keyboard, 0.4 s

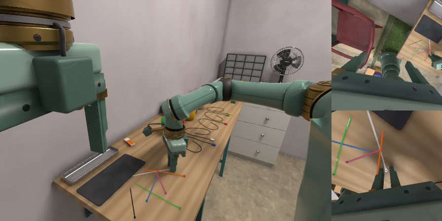R 37 393 473, 0 100 0, -24 0 97, 17. L -101 125 132, 0 100 0, 30 0 95, 110. Camera 408, 2 37 93, 100 -4 0

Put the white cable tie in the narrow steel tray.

R> f2 s1
